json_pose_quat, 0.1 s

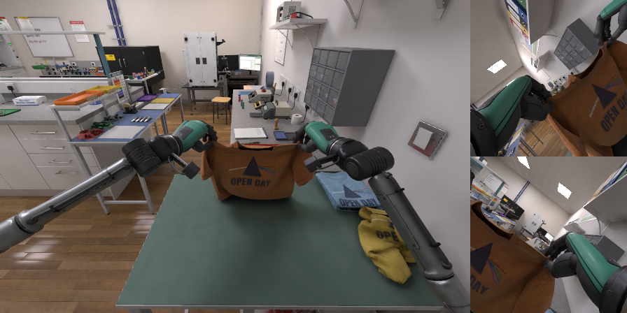R 610 -194 1180, 69 16 -71, 69 17 70, 0, tips 15 45 122, 23 57 126, 5 55 125, -12 50 122, -28 52 109. L 608 74 1182, 65 -30 -70, -57 42 -71, 0, tips 17 -46 121, 20 -60 126, 5 -57 125, -12 -53 121, -28 -55 109. Base. Head 0 30. Camera 102 0 1449, 85 0 -52, 0 -100 0
{"right": {"position": [0.610, -0.194, 1.180], "rotation": [0.238, 0.570, 0.728, 0.298], "gripper": 0.000, "thumb": [0.015, 0.045, 0.122], "index": [0.023, 0.057, 0.126], "middle": [0.005, 0.055, 0.125], "ring": [-0.012, 0.050, 0.122], "little": [-0.028, 0.052, 0.109]}, "left": {"position": [0.608, 0.074, 1.182], "rotation": [0.233, -0.439, 0.811, -0.309], "gripper": 0.000, "thumb": [0.017, -0.046, 0.121], "index": [0.020, -0.060, 0.126], "middle": [0.005, -0.057, 0.125], "ring": [-0.012, -0.053, 0.121], "little": [-0.028, -0.055, 0.109]}, "base": [0.000, 0.000, 0.000], "head": [0.000, 0.525]}

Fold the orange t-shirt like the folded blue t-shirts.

{"right": {"position": [0.595, -0.193, 1.165], "rotation": [0.237, 0.570, 0.729, 0.297], "thumb": [0.018, 0.064, 0.112], "index": [0.020, 0.041, 0.119], "middle": [0.005, 0.049, 0.122]}, "left": {"position": [0.593, 0.075, 1.167], "rotation": [0.228, -0.446, 0.807, -0.312], "thumb": [0.018, -0.061, 0.114], "index": [0.021, -0.045, 0.120], "middle": [0.005, -0.052, 0.122]}}
